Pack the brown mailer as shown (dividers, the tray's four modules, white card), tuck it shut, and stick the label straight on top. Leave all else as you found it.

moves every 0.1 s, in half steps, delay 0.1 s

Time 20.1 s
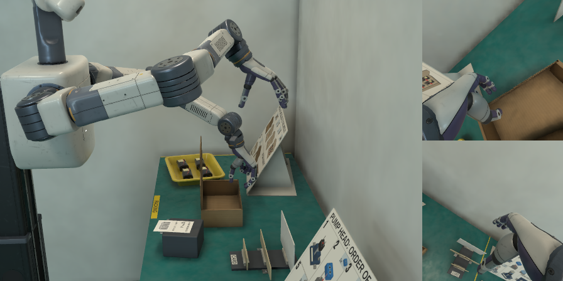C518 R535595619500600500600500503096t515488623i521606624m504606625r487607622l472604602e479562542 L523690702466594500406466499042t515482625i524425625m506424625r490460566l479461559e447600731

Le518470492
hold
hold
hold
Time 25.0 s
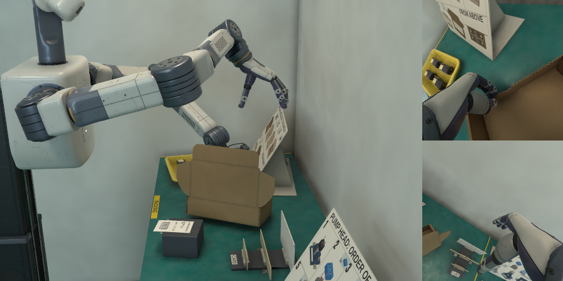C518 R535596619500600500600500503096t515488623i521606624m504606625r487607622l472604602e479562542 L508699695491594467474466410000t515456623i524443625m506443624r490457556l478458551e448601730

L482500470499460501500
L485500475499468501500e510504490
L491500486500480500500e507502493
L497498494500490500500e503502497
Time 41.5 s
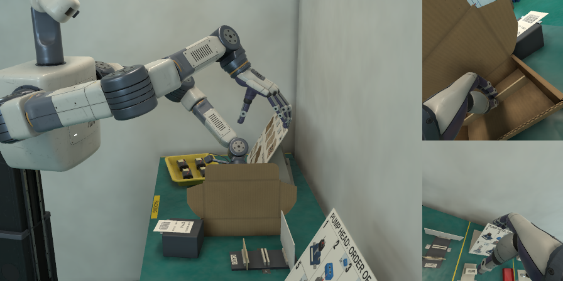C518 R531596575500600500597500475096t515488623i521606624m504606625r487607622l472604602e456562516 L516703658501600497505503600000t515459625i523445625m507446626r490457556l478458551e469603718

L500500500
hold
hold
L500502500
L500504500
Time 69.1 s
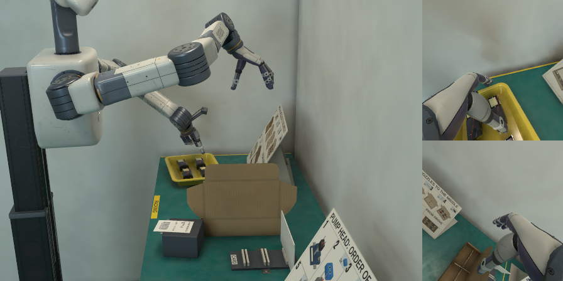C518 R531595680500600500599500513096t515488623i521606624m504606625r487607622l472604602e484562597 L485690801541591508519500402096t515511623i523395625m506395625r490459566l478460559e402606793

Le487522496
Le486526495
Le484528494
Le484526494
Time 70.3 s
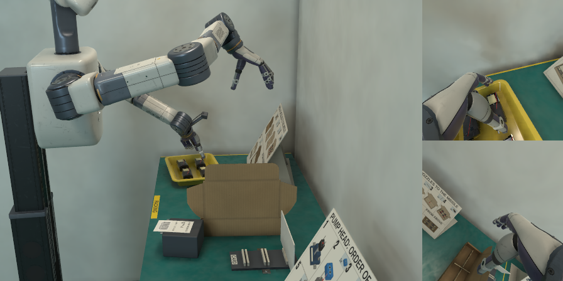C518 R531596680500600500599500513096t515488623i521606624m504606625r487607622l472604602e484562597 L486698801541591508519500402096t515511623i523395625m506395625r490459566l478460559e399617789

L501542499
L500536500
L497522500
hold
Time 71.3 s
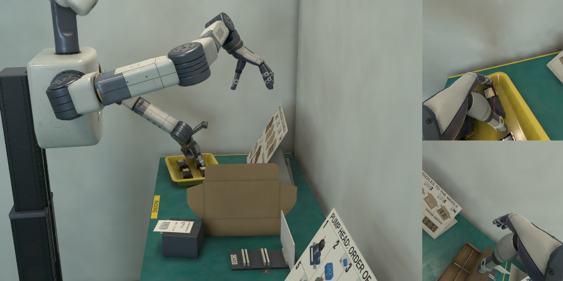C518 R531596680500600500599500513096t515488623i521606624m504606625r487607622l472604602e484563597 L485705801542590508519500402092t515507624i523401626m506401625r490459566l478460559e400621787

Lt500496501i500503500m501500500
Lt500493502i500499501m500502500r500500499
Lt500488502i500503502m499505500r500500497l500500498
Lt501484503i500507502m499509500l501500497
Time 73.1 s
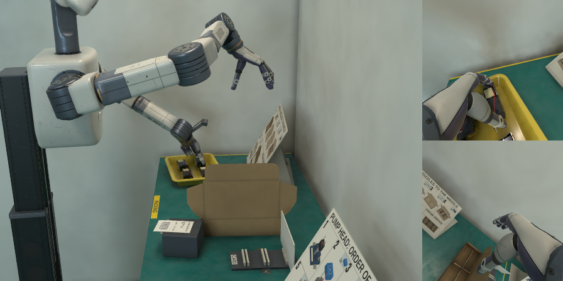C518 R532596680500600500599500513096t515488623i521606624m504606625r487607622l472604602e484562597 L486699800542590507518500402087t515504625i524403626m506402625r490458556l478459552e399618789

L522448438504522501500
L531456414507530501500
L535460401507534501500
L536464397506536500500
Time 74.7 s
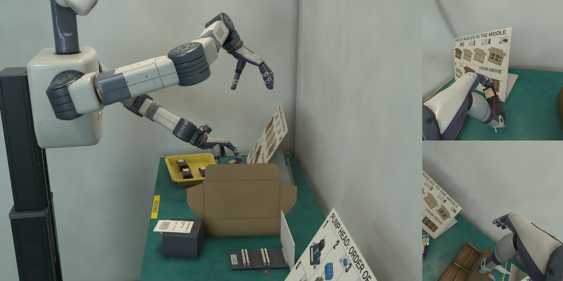C518 R532596680500600500599500513096t515488623i521606624m504606625r487607622l472604602e484562597 L516679712541589481426520436086t514504625i524403626m506403625r490457556l478458551e427632770

L536504394504536493500e545512454
L536508394504536493500e545512452
L537510392501536493500e543510447
L537512392501536493500e543508445
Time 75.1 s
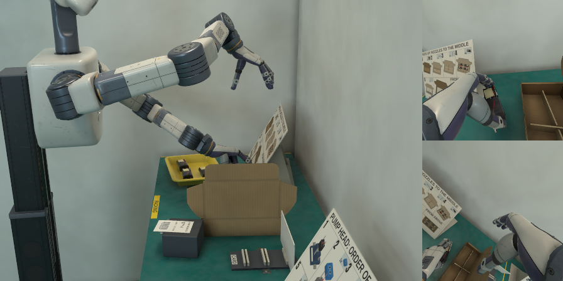C518 R531596680500600500599500513096t515488623i521606624m504606625r487607622l472604602e484562597 L524681687539588472412526459086t514504625i524403626m506403625r490457556l478458551e437635759

L537514395501536493500e543506442
L534516395501536493500t501485502i499508501e542504440
L536516397501534493500e541500435
L535516404500532494500e539498435
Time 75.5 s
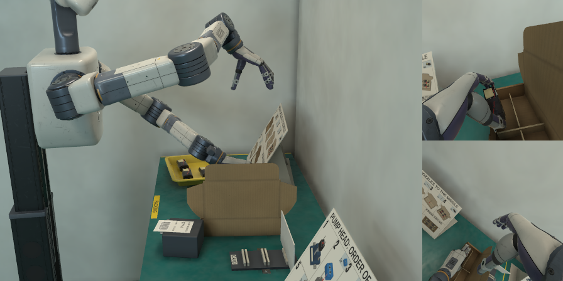C518 R532596680500600500599500513096t515488623i521606624m504606625r487607622l472604602e484562597 L533684664535586463406531485086t514504625i523404626m506403625r490457556l478458551e447635746

L529516413500530494500e533496438
L521510443498520496500
L510504474499508499500
L504502493499502499500
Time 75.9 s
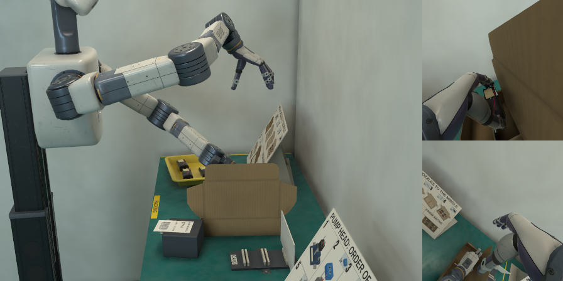C518 R532596680500600500599500513096t515488623i521606624m504606625r487607622l472604602e484562597 L537687650531585458406534500086t515504625i523404626m506403625r490457556l478458551e452635736

hold
hold
hold
hold
L497516500
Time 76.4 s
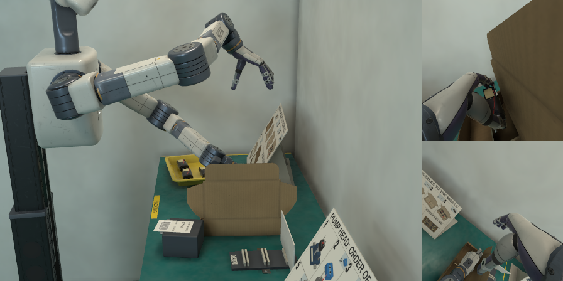C518 R532596680500600500599500513096t515488623i521606624m504606625r487607622l472604602e484562597 L537687650531585458406534500086t515504625i523404626m506403625r490457556l478458551e452635736

L497534500503498500500
L497540500
L499538499
L499534499500500506500
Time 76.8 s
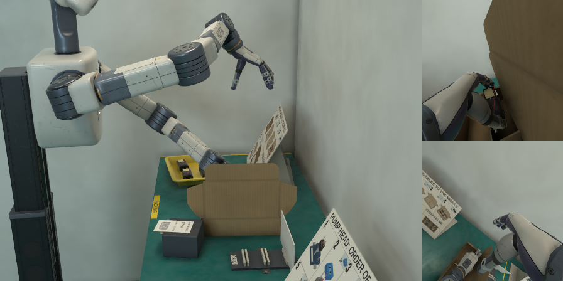C518 R531596680500600500599500513096t515488623i521606624m504606625r487607622l472604602e484562597 L537694650531586459406534500086t515504625i523404626m506403625r490457556l478458551e449639732

L499526501501500514500e515486492
L499520501499500518500e524474495
L500518500501500520500
L500518500501500520500
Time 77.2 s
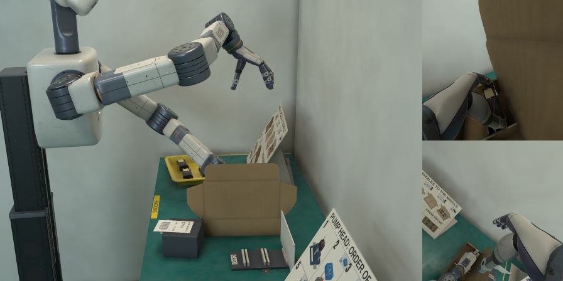C518 R532596680500600500599500513096t515488623i521606624m504606625r487607622l472604602e484562597 L536700650522588459403524499086t515504625i523404626m506403625r490457556l478458551e453635730

L500518500501500520500
L500516500501500523500
L501514499501500520500
L501508501500500511500
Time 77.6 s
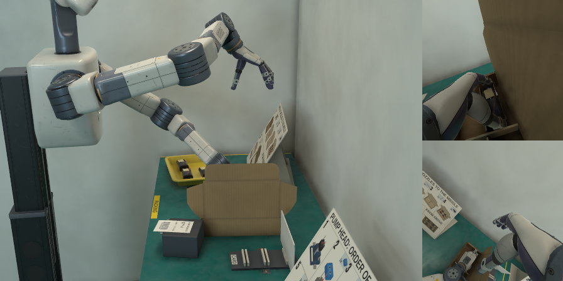C518 R531596680500600500599500513096t515488623i521606624m504606625r487607622l472604602e484562597 L536704650508591459400508499086t515504625i523404626m506403625r490457556l478458551e458630727

hold
hold
L500500500t501489502i500505501m500507501
Lt500496501i500502500m500502500
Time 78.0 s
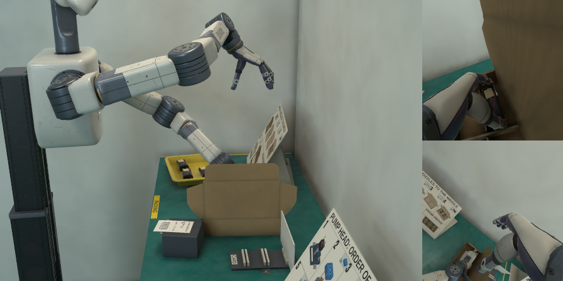C518 R531596680500600500599500513096t515488623i521606624m504606625r487607622l472604602e484562597 L536704650505591459400505499086t515504625i523404626m506403625r490457556l478458551e458629727

Lt500501500i500499500m500499500
Lt500502500i500498500m500498500
hold
hold
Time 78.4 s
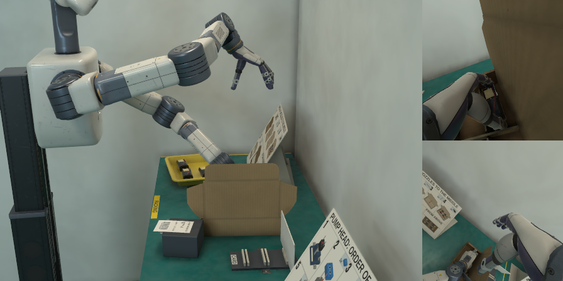C518 R532596680500600500599500513096t515488623i521606624m504606625r487607622l472604602e484562597 L536705650505591459400505499091t515507624i523401626m506402626r490457556l478458551e458629727

hold
hold
L500498500
L500486500
L500474500
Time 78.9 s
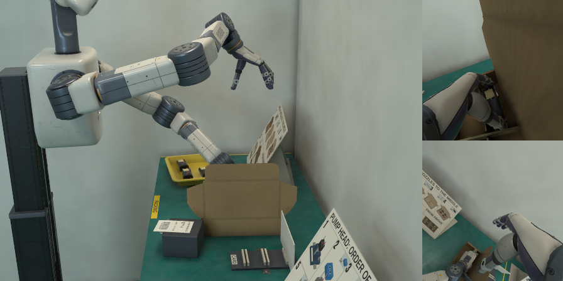C518 R532596680500600500599500513096t515488623i521606624m504606625r487607622l472604602e484562597 L536704650505591459400505499091t515507624i523401626m506401626r490457556l478458551e458629727

L500464500t500499500
L499458501
L500452500i500499500m500498500r500501502l500501503e512470519
L500454500t500501500r500502506
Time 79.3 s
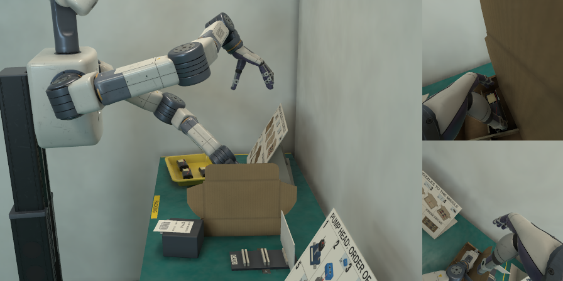C518 R531596680500600500599500513096t515488623i521606624m504606625r487607622l472604602e484562597 L536697650505591459400506499090t515506625i523401626m506401626r490457556l478458551e459626730

L500468500i500499500r500501505l501502506
L500484500i500499500r500501503l501501503
Lr500500502
Lr500500502l500500502
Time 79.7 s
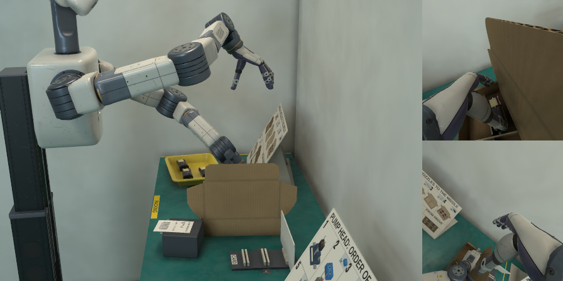C518 R531596680500600500599500513096t515488623i521606624m504606625r487607622l472604602e484562597 L536689650505591459400505499093t515507625i523399626m506399626r490459562l478460556e461622733

Lr500500502
Lr500500502
Lr500500502l500500502
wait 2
L484484535500516511500t500504499i500496499m500496500r500501501l501501501
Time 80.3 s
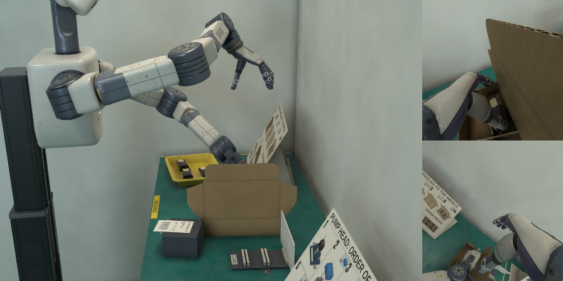C518 R531596680500600500599500513096t515488623i521606624m504606625r487607622l472604602e484562597 L536690650505591459400505499093t515507625i523399626m506399626r490459565l478460559e461622733

L467472571504532523500e498448572
L461468592504538525500e486458583
L455474592504542525500e479470573
L454478597504540523500e476474567
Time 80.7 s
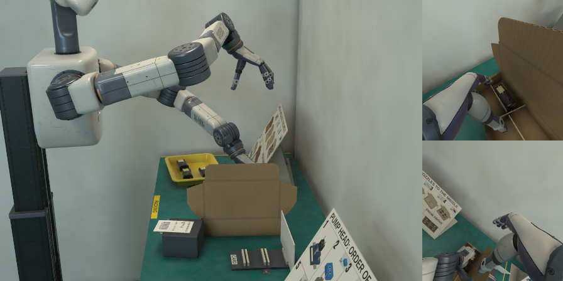C518 R531596680500600500599500513096t515488623i521606624m504606625r487607622l472604602e484563597 L526684667479591464404488525096t515511623i523395625m506395626r490460566l479461560e459613749

L451484597504536520500
L448494597503534517500
L447498598505534515500
L447500601505534515500
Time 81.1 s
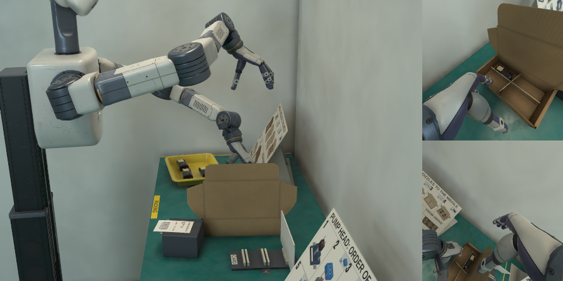C518 R532596680500600500599500513096t515488623i521606624m504606625r487607622l472604602e484563597 L515682689460588475416476548096t515511623i523395625m506395626r490460566l479461560e451611762

L448500600505534515500e470494538
L448502600505534513500e470488538
L447500598502536507500e466490539
L447500598502536504500e465492538
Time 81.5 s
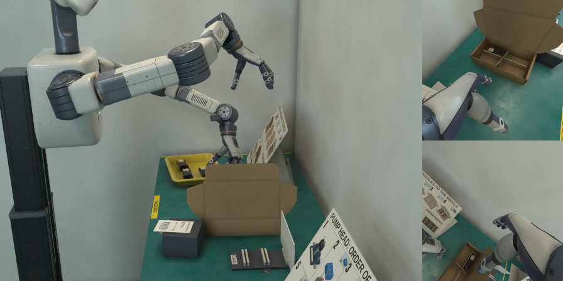C518 R532596680500600500599500513096t515488623i521606624m504606625r487607622l472604602e484563597 L503682711449585489433468567096t515511623i523395625m506395626r490460566l479461560e444609771

L447500598500536503500e460492537
L444500598496534499500e455494540
L444500598491532495500e448496542
L446500600486530492500e443496540
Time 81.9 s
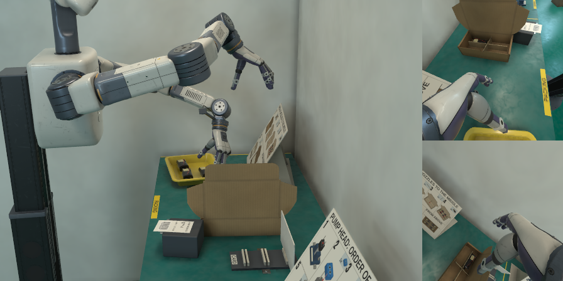C518 R532596680500600500599500513096t515488623i521606624m504606625r487607622l472604602e484563597 L491682733449586500452472583096t515511623i523395625m506395626r490460566l479461560e433608779

L444504601484530491500e442496536
L446512600481526491500e449500529
L448520597480524492500
L452528592480522492500
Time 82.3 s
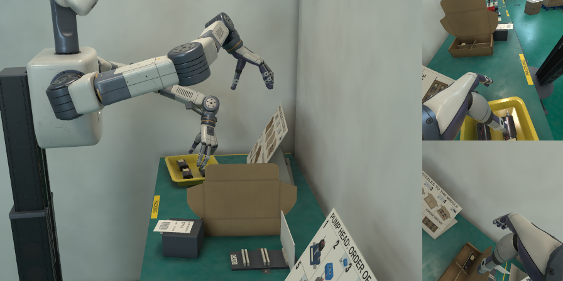C518 R531596680500600500599500513096t515488623i521606624m504606625r487607622l472604602e484563597 L479684755456590497468487594096t515511623i523395625m506395626r490460566l479461560e422608786

L455534587479518494500
L468526561483512495500
L483514533491508497500
L495506512
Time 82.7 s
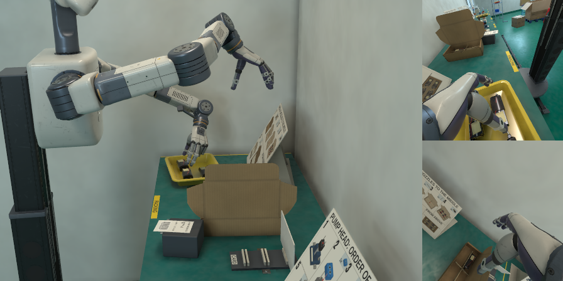C518 R531596680500600500599500513096t515488623i521606624m504606625r487607622l472604602e484563597 L472690768459591490478500597096t515511623i523395625m506395626r490460566l479461560e419611786

hold
hold
hold
hold
L499524499500502500500
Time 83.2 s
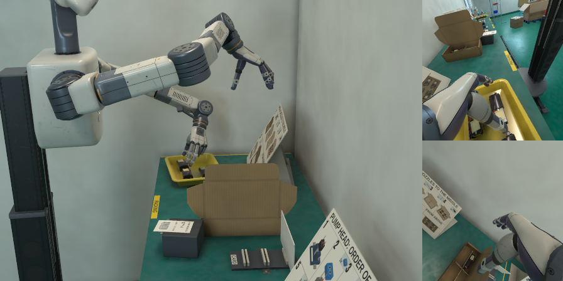C518 R532596680500600500599500513096t515488623i521606624m504606625r487607622l472604602e484563597 L472690769459591491478500598096t515511623i523395625m506395626r490460566l479461560e419611786

L499546499
L500550500500502500500
L501546501500502500500
L500542500e518518481
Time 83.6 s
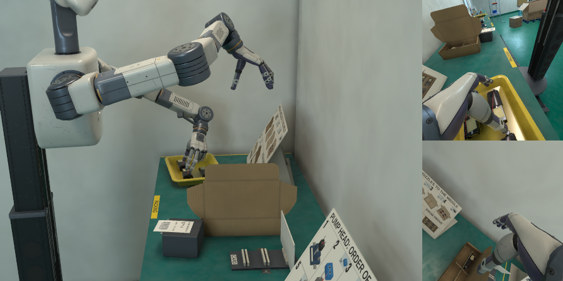C518 R531596680500600500599500513096t515488623i521606624m504606625r487607622l472604602e484563597 L471698768458591491479500598096t515511623i523395625m506395626r490460566l479461560e422616783

L499536499e518514484
L500520500
L499508501
hold
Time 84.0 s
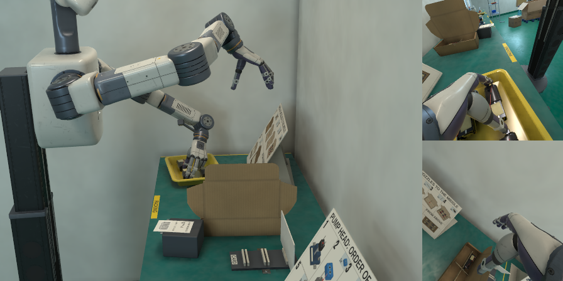C518 R532596680500600500599500513096t515488623i521606624m504606625r487607622l472604602e484562597 L471705768458590491480500598096t515511623i523395625m506395626r490460566l479461560e425619780

L500500500
Lt500491501i500505501m500505500
Lt500485501i500512501m500511500
Li500512501m500511500
Lt500501500i500505500m500505500
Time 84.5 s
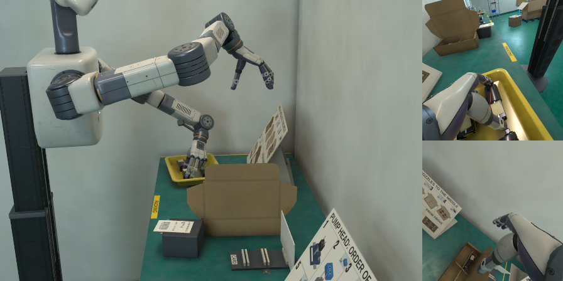C518 R531596680500600500599500513096t515488623i521606624m504606625r487607622l472604602e484562597 L471705769458591492480500598087t515504624i523402626m506401626r490460566l479461560e425619780

Lt501493502i500500501m500501500l500500499
Lt501485502i500503501m500504500r500500497l500500497
Lt501477502i500505501m500505500l501500497
Lt500481501i500508501m500508500r500500497
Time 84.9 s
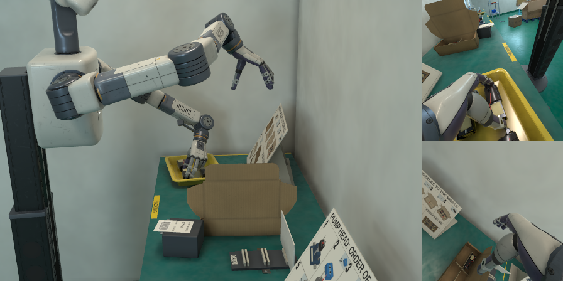C518 R531596680500600500599500513096t515488623i521606624m504606625r487607622l472604602e484562597 L471705768458591492480500598086t515503625i524401626m506401625r490460564l479461558e425619780

Li499510502m500510500r500500497l501499497
hold
Lr500500497
Lr500500497l500500498
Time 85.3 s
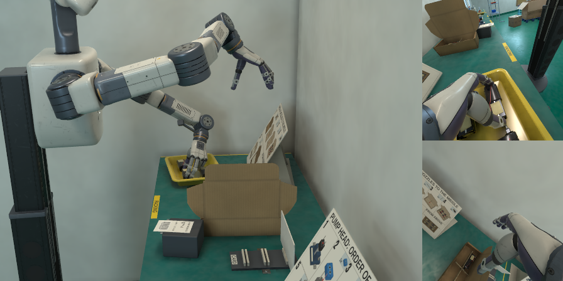C518 R532596680500600500599500513096t515488623i521606624m504606625r487607622l472604602e484562597 L471705768458591492480500598086t515502625i523402626m506401625r490460561l479460555e425619780

hold
Li500509501r500499497l500500498
hold
hold
L500472500r500499499l500499499
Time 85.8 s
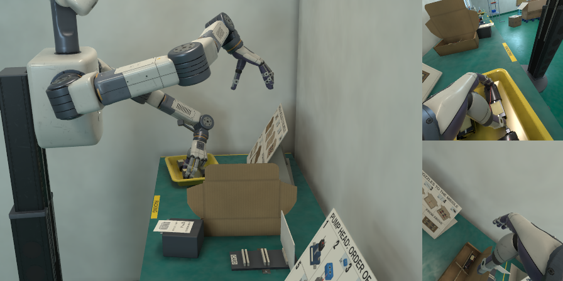C518 R532596680500600500599500513096t515488623i521606624m504606625r487607622l472604602e484562597 L471705768458591492480500598085t515502625i524402626m506401625r490459557l479460552e425619780

L501444496
L506438476503492500500
L514444450504482501500r499499499l500499499
L520450426506472503500
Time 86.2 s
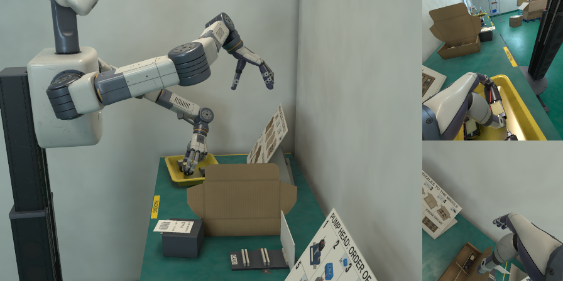C518 R531596680500600500599500513096t515488623i521606624m504606625r487607622l472604602e484562597 L472695765459591491476498597085t515502625i524402626m507401625r490459557l478459552e419612786

L525456411506468503500
L528460406506466503500e489476512
L528464406506466503500e499480507
L525468406506466503500e506486503
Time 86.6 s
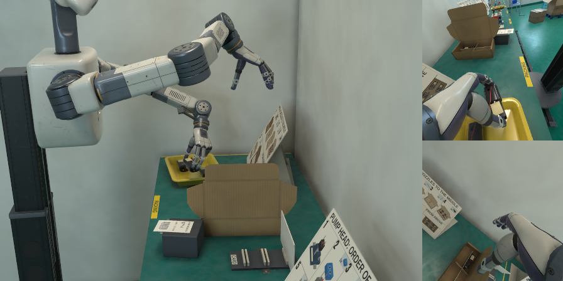C518 R532595680500600500599500513096t515488623i521606624m504606625r487607622l472604602e484562597 L478685745460590486454493588085t515502625i524402626m507401625r490458556l478458551e416608788

L526474401506466503500e517492497
L527480400506466505500
L527486400506466505500
L527492400504466504500
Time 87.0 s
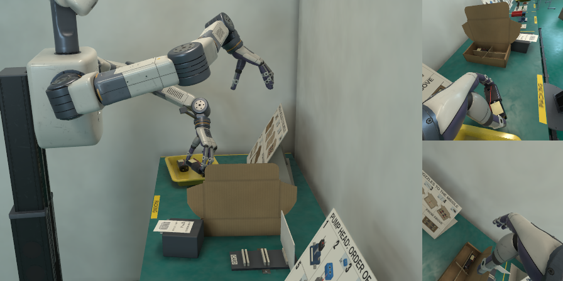C518 R531596680500600500599500513096t515488623i521606624m504606625r487607622l472604602e484562597 L484680723461590481433486573085t515502625i524402626m507401625r490458556l478458551e422607786

L529496398503466506500
L529500398505466507500e558500467
L529502398505466507500e564498461
L529504398505466507500
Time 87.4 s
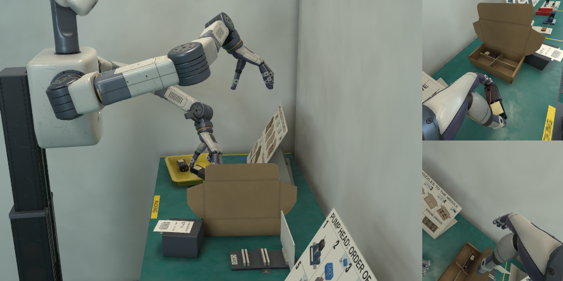C518 R531595680500600500599500513096t515488623i521606624m504606625r487607622l472604602e484562597 L490679703462589475419482556085t515502625i524402626m507401625r490458556l478458551e430607782

L527508397505464507500
L527510400502464507500
L527514400502466507500
L527518400502466507500
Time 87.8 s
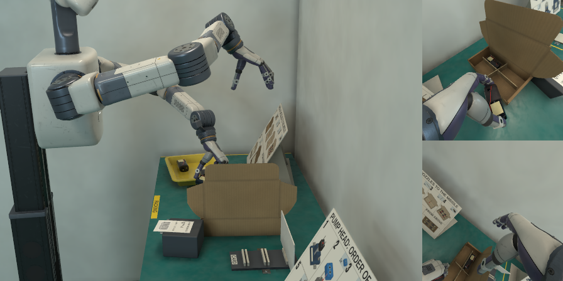C518 R532596680500600500599500513096t515488623i521606624m504606625r487607622l472604602e484562597 L497681678465587467408475530085t515502625i524402626m507401625r490458556l478458551e447612766

L527520400502466507500e549530418
L526520404502468507500
L522516417500472506500
L515510446500480503500
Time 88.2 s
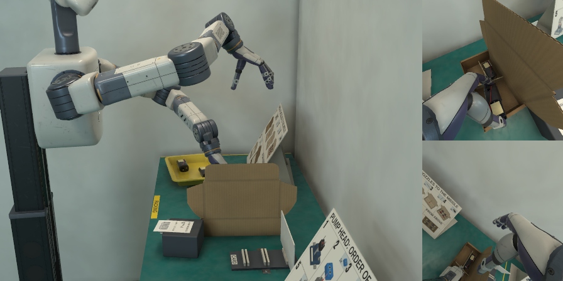C518 R532596680500600500599500513096t515488623i521606624m504606625r487607622l472604602e484562597 L503686656469586460405469508085t515502625i524402626m507401625r490458556l478458551e456619748

L506506476501490501500
L501502493
hold
hold
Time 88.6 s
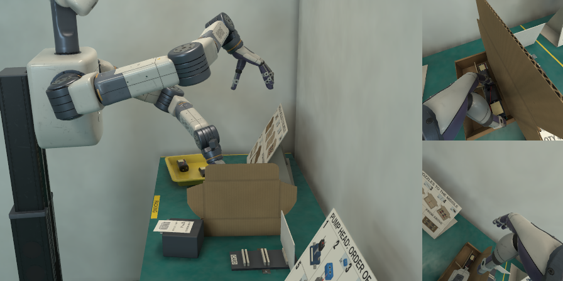C518 R531596680500600500599500513096t515488623i521606624m504606625r487607622l472604602e484562597 L505687651470586458405468501085t515502625i524402626m507401625r490458556l478458551e458620744

hold
hold
L503516500500496503500
L503532500500492506500
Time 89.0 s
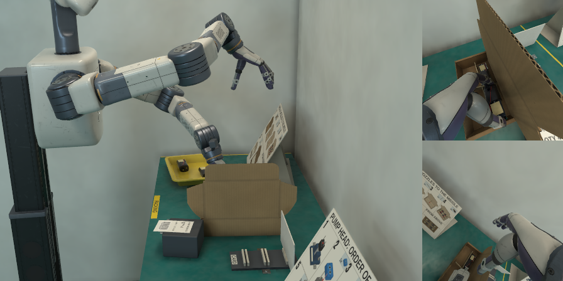C518 R532596680500600500599500513096t515488623i521606624m504606625r487607622l472604602e484563597 L505687651471586458405468501085t515502625i524402626m507401625r490458556l478458551e458621744

L503538500
L503536500
L503530500500500497500e500508492
L506524500501500493500
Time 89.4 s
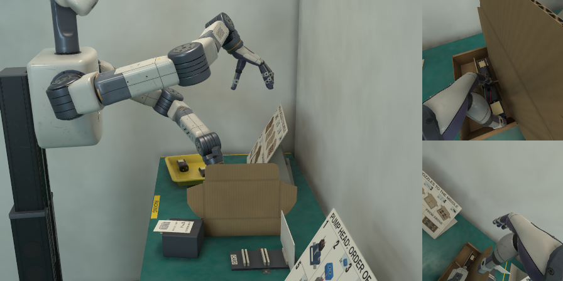C518 R532596680500600500599500513096t515488623i521606624m504606625r487607622l472604602e484563597 L505695651470585457406466498085t515502625i524402626m507401625r490458556l478458551e457624741

L507520501501500487500
L501518501501500482500
L496520502501500476500
L494522500499500475500
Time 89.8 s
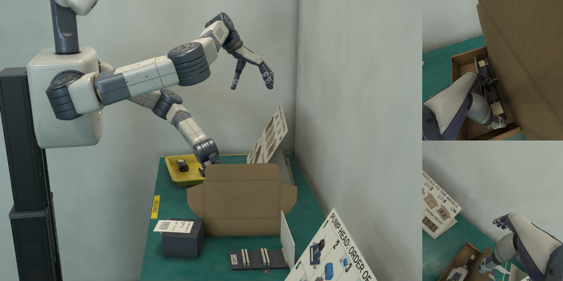C518 R531595680500600500599500513096t515488623i521606624m504606625r487607622l472604602e484563597 L507699651478588458403475498085t515502625i524402626m507402625r490458556l478458551e455627741

L494522500499498477500
L494522500501498482500
L496524499501500484500
L497524500500500489500
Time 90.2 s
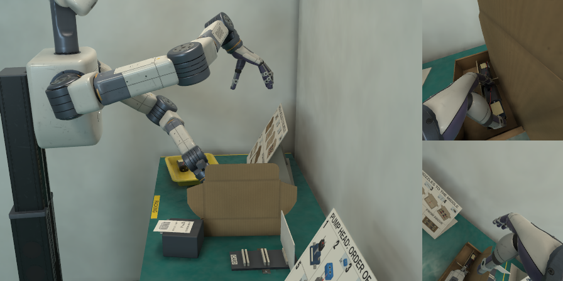C518 R531595680500600500599500513096t515488623i521606624m504606625r487607622l472604602e484563597 L506702651497591458400495497085t515502625i524402626m507401625r490458556l478458551e449635743

L496522502500500494500t502482501m498509501r500499500
hold
L500514500
hold
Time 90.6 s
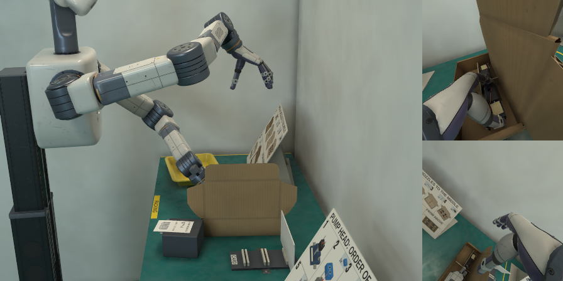C518 R531595680500600500599500513096t515488623i521606624m504606625r487607622l472604602e484563597 L506705651503591458400502497085t516502625i524402626m506401625r490457556l478458551e446638743

Lt500487501i499507501m500507500
Lt500496500i500502500m500502500
Lt500501500i500499500m500499500
Lt500502500i501497500m500497500
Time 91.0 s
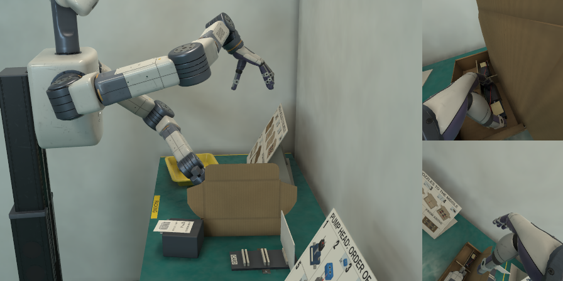C518 R531595680500600500599500513096t515488623i521606624m504606625r487607622l472604602e484563597 L506705651501591458400500497087t516503624i523402625m506401625r490457556l478458551e447637743

hold
hold
Li500501500
hold
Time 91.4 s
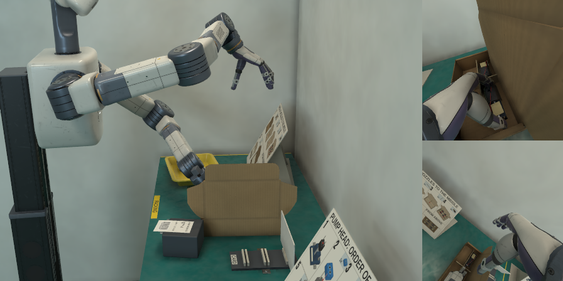C518 R532596680500600500599500513096t515488623i521606624m504606625r487607622l472604602e484563597 L506705651501591458400500497091t516505624i524399625m506399626r490457556l478458551e447637743

L500498500
L500488500e507488504
L500474500
L500464500t500501500m500501500r500501501l500501501
